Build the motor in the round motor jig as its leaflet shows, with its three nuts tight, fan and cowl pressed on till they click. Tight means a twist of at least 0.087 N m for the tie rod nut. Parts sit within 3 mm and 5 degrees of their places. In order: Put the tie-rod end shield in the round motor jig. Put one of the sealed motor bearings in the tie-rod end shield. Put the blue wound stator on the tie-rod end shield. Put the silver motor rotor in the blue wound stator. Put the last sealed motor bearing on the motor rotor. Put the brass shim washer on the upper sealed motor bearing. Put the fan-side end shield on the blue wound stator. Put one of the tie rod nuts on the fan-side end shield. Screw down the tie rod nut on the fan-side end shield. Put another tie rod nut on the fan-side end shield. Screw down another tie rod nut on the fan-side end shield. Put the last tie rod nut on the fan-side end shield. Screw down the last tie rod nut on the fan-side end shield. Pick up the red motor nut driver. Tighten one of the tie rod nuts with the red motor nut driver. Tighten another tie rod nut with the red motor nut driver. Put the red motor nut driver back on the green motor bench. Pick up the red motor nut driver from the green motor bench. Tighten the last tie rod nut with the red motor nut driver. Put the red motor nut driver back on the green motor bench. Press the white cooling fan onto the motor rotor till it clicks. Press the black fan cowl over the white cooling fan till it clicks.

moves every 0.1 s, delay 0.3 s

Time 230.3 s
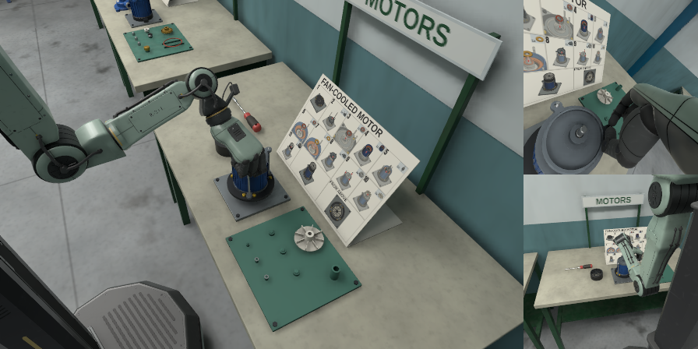C546 R487673420500600500574500433000t522544629i524567632m508554576r487550568e390628390

R501500499500467500500i500503500m500499503r500499502
R501500499500466499500i500502499m500499507r500499506
R501499499501468499500m500499508r500499507
R501499500501470499500m500500508r500499507
R501500500500471499500t500501500m500500506
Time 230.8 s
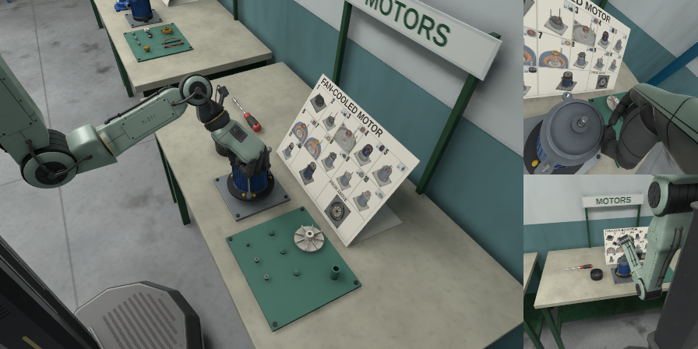C546 R488673420499600500594501466001t522542629i524570632m508553579r487550570e383628384

R501500500500472499500m500500503r500500503
R501500500501474500500t500502500i500498500m500501502r500500502
R501500500501485500500t500505500i500495500
hold
R499500500500502500500t500500499i501495500
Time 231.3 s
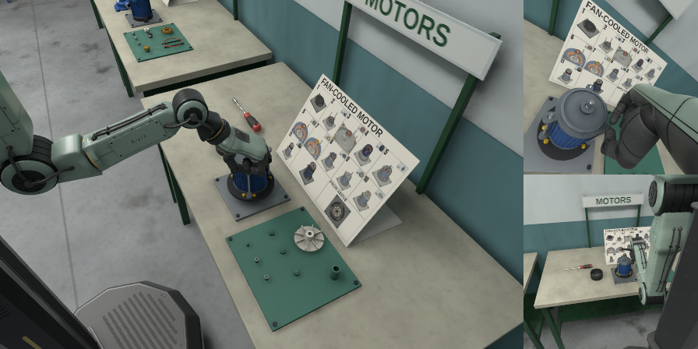C546 R488673420500600499598500521000t522542629i524571631m508552588r487548579e379628382

R500500500500505500500t500500499i500499500
R500501500500513500500t501504497i501495497m500500499r500500499
R499501500500523500500t501509496i501492495m500500496r500500496
R499500500500527500500t502512494i502490494
R499500500500528500500m500500496r500500496
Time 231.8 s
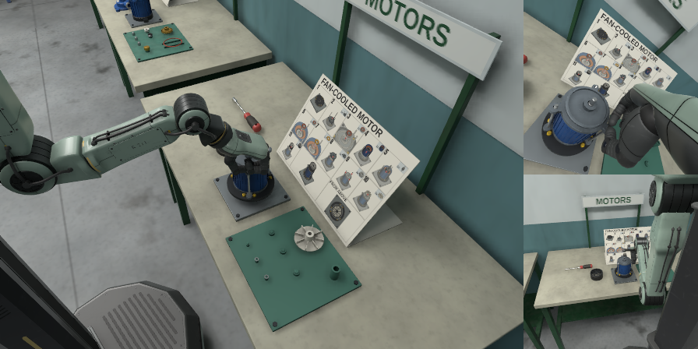C546 R488673420500600500597500524000t522543629i525567631m508553589r487548580e379628382

R499500501500530500500t501512494i502489493m500500496r500500497
R499500501500531500500m500500496r500500497
R499500501500533500500m500500496r500500497
R499500501499535501500m500500496r500501497
R499500501499528501500t500506497i501494497m500500499r500500499
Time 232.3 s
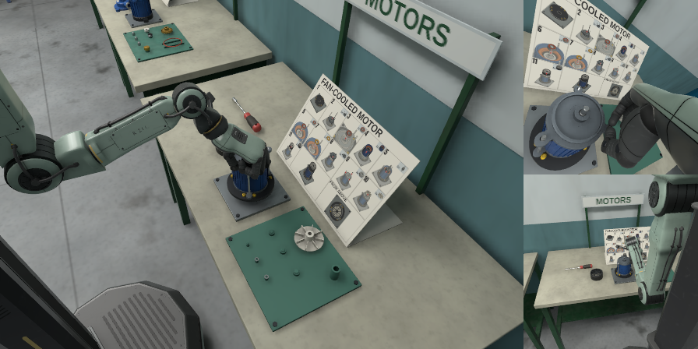C546 R488673419500600500596500471000t523544629i525567631m508553583r487548574e383628384

R500500501t500499500i500499500m500500502r500500502
R500500501500501500500i500501500
R500500501500498500500
R500500500500490501500t500498500i500502500
R501500500500475501500t500497500i499504500m500500502r500500501
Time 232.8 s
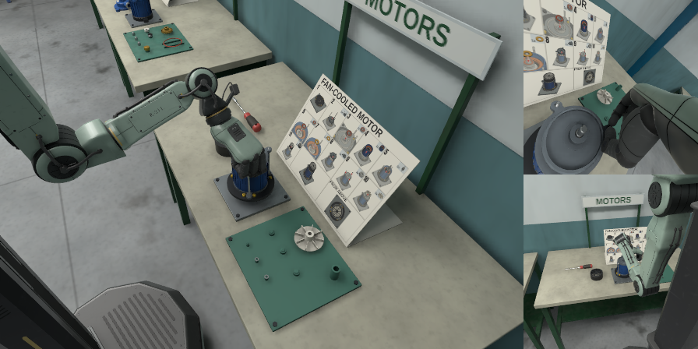C546 R487673420500600500575500433000t522543629i524567631m508553581r487549573e390628390

R501500499500466500500t500499500m500500503r500500502
R501499499501467499500m500499504r500500504
R501499499501469499500i500500499m500499504r500500504
R501500500501469499500m500500504r500500503
R501500500500471499500r500500502
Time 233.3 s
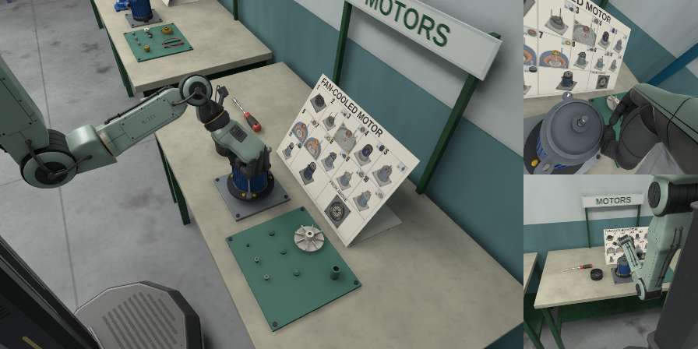C546 R488673420499600500594501466002t522541629i524571631m508553584r487549575e383628384

R502499500500472499500m500501502
R501500500501474500500t500502500i500498500r500500501
R500500500501485500500t500505499i501495500
Rt500505500
Rt500499500i501495500
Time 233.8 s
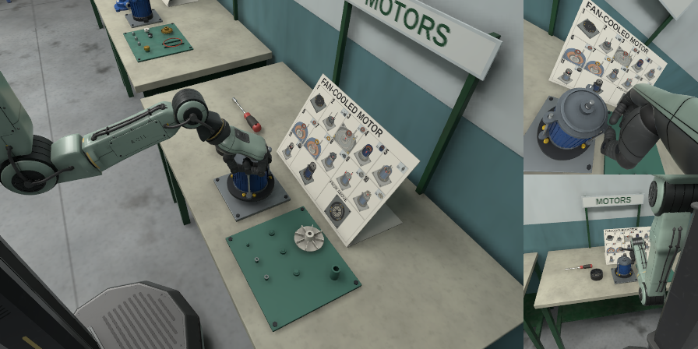C546 R488673420500600499598500522001t523542629i524571630m508553589r487549579e379628382

Rt500500499i500499499
Rt501504497i501496497m500500499r500500498
R500501500t501509495i501493495m500500496r500500496
Rt502512494i502490494
R500500500500501500500t501511495m500500496r500500496
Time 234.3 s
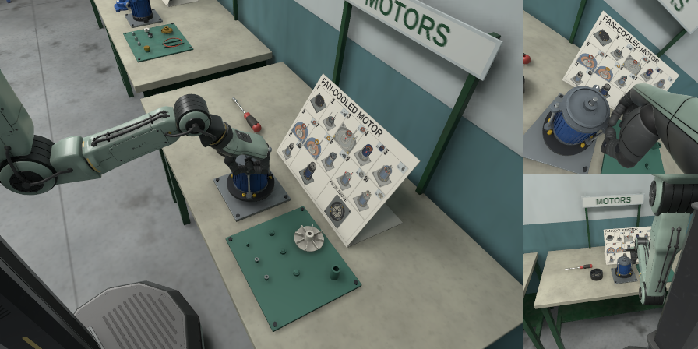C546 R488673420500600500596500530000t522543629i525567631m508553589r487549580e379628382

R500500500500503500500m500500496r500500497
R500500500500512500500m500500496r500500497
R500500500500522500500m500500496r500501497
R499500500500526500500
R499500500500528500500t501511494m500500496r500501497
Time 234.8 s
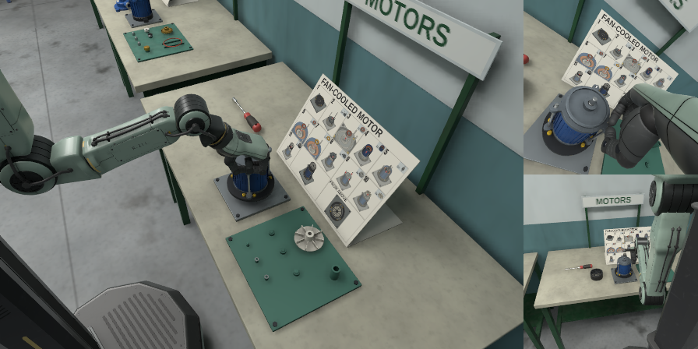C546 R488673420500600500597500525000t523544629i525567631m508553583r487549574e379628382

R499500500500529500500
R499500501499530500500m500500497r500501497
R499500501499532501500m500501498
R499500501500535501500
R500500501500531500500t500507497i500494497
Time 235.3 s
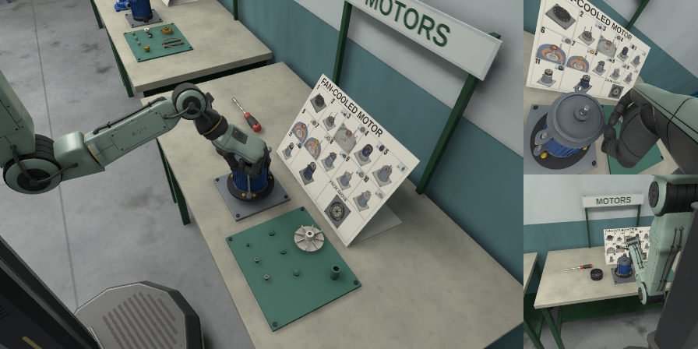C546 R488673420500600501596500474000t523544629i525567631m508553578r487550570e383628384

R500500501t500501499i500499499m500499501r500500501
Rt500499500i500501500
R500500500500498501500
R501500500500492501500t500498500i500501500
R501500500500479501500t500498500i500503500m500500504r500499503
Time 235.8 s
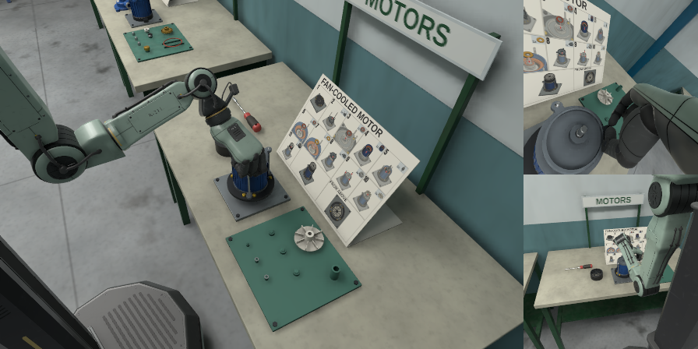C546 R487673420501600500575500433000t522544629i525567631m508553577r487551569e390628389

R501500500500468500500t500499500i499503500m500500507r500499506
R500500499500466499500m500500507r500499507
R500500499501468499500m500500507r500499506
R501500500501469499500m500500506r500499505
R502500500500470499500m500500503
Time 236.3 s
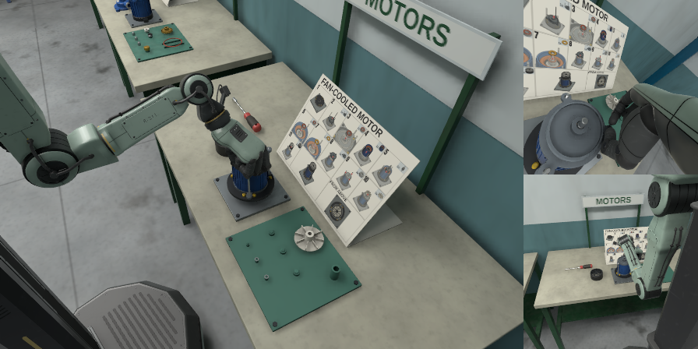C546 R488673420499600500593501464001t522542629i525571631m508553582r487550573e383628384

R501499500500472500500m500500502
R501500500501473500500t500501500i500499500
R500500500501483500500t500505500i501495500
hold
R500500500500501500500t500499500i501495500
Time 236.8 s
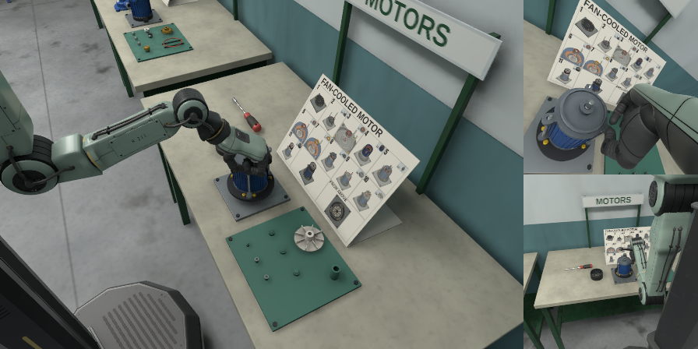C546 R488673420499600499598501519001t522542629i524571631m508552589r487548579e379628382

R500500500500503500500t500500499i500500499
R500500500500511500500t500504498i500496498m500500499r500500499
R499500500500522500500t501509496i501493496m500500496r500500497
R499500500500527500500t502512494i502490494r500500496
R499500500500528500500m500500496
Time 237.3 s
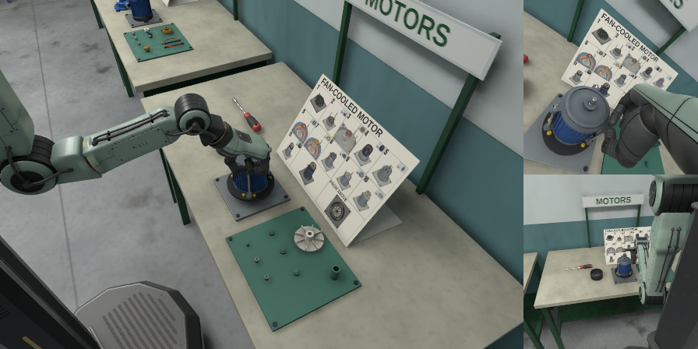C546 R488673420499600500597501525000t522543629i525567631m508552589r487548579e379628382

R499500500500529500500t501512494i502489494m500500496r500500497
R499500501500530500500m500500496r500500497
R499500501499533500500m500500496r500500497
R499501501499535500500m500500496r500501497
R500501501500530500500t501507496i502493496m500500499r500500499
